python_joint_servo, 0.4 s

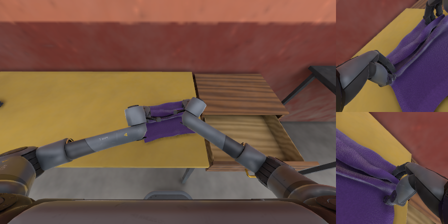R joints 22 31 -47 99 5 -67 55, 587 -108 209, 4 -2 -100, 100 3 3, 61, tips 17 12 124, 27 89 124, 6 89 124, -16 82 121. L joints 29 50 -63 117 11 -73 78, 514 115 232, -1 0 -100, -100 -4 1, 0, tips 17 -43 121, 25 -58 124, 6 -59 124, -13 -55 121. Torso joints 686. Base. Head 0 53. Camera 124 0 822, 61 0 -80, 0 -100 0
right.servo_j([0.390, 0.533, -0.816, 1.719, 0.086, -1.170, 0.963])
right.gripper.move(0.061)
right.move_thumb(0.017, 0.012, 0.124)
right.move_index(0.027, 0.089, 0.124)
right.move_middle(0.006, 0.089, 0.124)
right.move_ring(-0.016, 0.082, 0.121)
left.servo_j([0.504, 0.875, -1.098, 2.050, 0.199, -1.267, 1.356])
left.gripper.move(0.000)
left.move_thumb(0.017, -0.043, 0.121)
left.move_index(0.025, -0.058, 0.124)
left.move_middle(0.006, -0.059, 0.124)
left.move_ring(-0.013, -0.055, 0.121)
torso.move(0.686)
base.move(0.000, 0.000, 0.000)
head.move(-0.001, 0.920)

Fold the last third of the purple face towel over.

right.servo_j([0.374, 0.537, -0.819, 1.736, 0.076, -1.170, 0.967])
right.gripper.move(0.082)
right.move_thumb(0.018, -0.003, 0.123)
right.move_index(0.028, 0.097, 0.124)
right.move_middle(0.006, 0.098, 0.124)
right.move_ring(-0.017, 0.091, 0.121)
left.servo_j([0.505, 0.874, -1.098, 2.049, 0.200, -1.268, 1.356])
left.move_thumb(0.020, -0.065, 0.111)
left.move_index(0.024, -0.043, 0.118)
left.move_middle(0.006, -0.052, 0.121)
head.move(0.000, 0.919)
